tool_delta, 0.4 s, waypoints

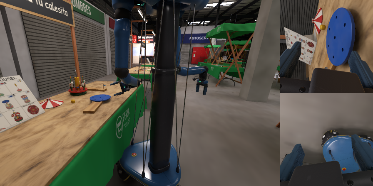R 615 352 1241, 0 100 0, 24 0 -97, 94. L -243 310 1147, -95 27 -15, 26 96 5, 94. Base. Camera 1168, 0 28 96, 100 -1 0

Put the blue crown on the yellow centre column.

R500501500 L488513496499498501500 B500500500
